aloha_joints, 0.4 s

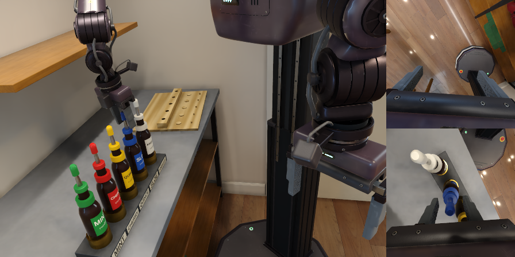R joints -63 142 30 113 -48 11 -39, 389 -252 241, -14 -4 -99, -25 97 0, 48. L joints -28 97 14 125 -74 -3 127, 337 366 296, 0 0 -100, 0 -100 0, 110. Torso joints 931. Base. Camera 670 523 637, -49 -72 -49, -79 61 -11
[-0.497, 1.695, 0.242, 2.182, -1.295, -0.057, 2.219, 1.00, -1.093, 2.485, 0.520, 1.975, -0.845, 0.194, -0.687, 0.44, 0.931, 0.000, 0.000, 0.000]

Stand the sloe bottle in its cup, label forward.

[-0.500, 1.698, 0.243, 2.180, -1.292, -0.055, 2.219, 1.00, -0.911, 2.463, 0.647, 2.201, -0.980, 0.270, -0.505, 0.80, 0.931, 0.000, 0.000, 0.000]
